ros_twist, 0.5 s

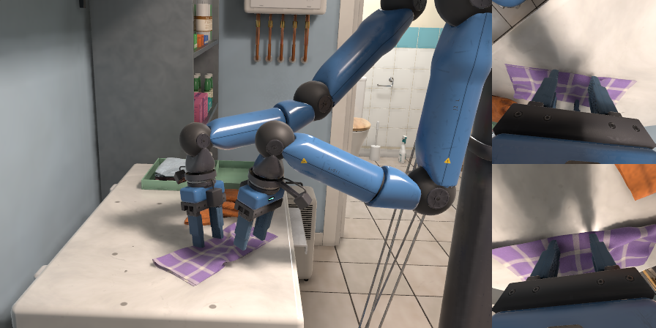R 546 120 19, -13 10 -99, -61 -79 0, 52. L 450 200 59, 18 -15 -97, 62 79 0, 52. Base. Camera 435 1150 502, 3 -96 -29, -100 -4 2

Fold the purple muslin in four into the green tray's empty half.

right_twist: {linear: {x: -0.001, y: 0.002, z: -0.008}, angular: {x: 0.00, y: 0.00, z: 0.00}}
right_gripper: {position: 0.052}
left_twist: {linear: {x: 0.000, y: 0.000, z: 0.000}, angular: {x: 0.00, y: 0.00, z: 0.00}}
left_gripper: {position: 0.052}
cmd_vel: {linear: {x: 0.000, y: 0.000}, angular: {z: 0.000}}
